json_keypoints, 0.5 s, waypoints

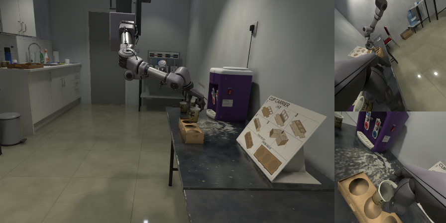R 442 -564 898, 0 1 -100, 95 31 1, 51, tips 15 16 124, 24 81 125, 5 82 125, -12 43 55, -28 41 51. L 301 82 923, 0 -14 -99, 3 99 -14, 71, tips 15 12 123, 26 -105 125, 5 -44 74, -11 -40 66, -27 -37 59. Base. Camera 140 -1762 1192, 12 96 -25, 99 -11 5
{"right": {"points": [441.6, -564.3, 1017.9, 408.2, -574.5, 897.7, 475.9, -552.8, 898.1], "thumb": [14.9, 15.6, 124.3], "index": [23.6, 81.3, 125.2], "middle": [5.0, 82.1, 125.0], "ring": [-11.8, 43.1, 55.3], "little": [-27.9, 40.7, 50.6]}, "left": {"points": [301.2, 99.5, 1042.1, 302.3, 127.5, 916.8, 299.8, 37.1, 929.9], "thumb": [14.8, 12.1, 122.8], "index": [25.9, -104.9, 124.6], "middle": [5.0, -43.6, 73.9], "ring": [-11.3, -40.1, 65.8], "little": [-27.0, -37.3, 59.4]}, "base": [0.0, 0.0, 0.000]}

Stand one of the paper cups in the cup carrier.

{"right": {"points": [424.4, -652.9, 1013.3, 397.3, -660.4, 893.3, 451.8, -646.6, 893.3], "thumb": [15.9, 25.8, 123.2], "index": [22.7, 75.4, 124.2], "middle": [5.0, 77.4, 124.1], "ring": [-11.7, 43.2, 55.2], "little": [-27.4, 39.8, 51.5]}, "left": {"points": [300.7, 99.8, 1042.4, 302.0, 127.9, 917.1, 298.7, 37.5, 930.1], "thumb": [15.2, 11.7, 122.7], "index": [26.2, -104.4, 124.6], "middle": [5.0, -44.1, 73.4], "ring": [-11.6, -40.2, 65.6], "little": [-27.1, -37.1, 59.2]}, "base": [-0.3, 0.3, 0.000]}
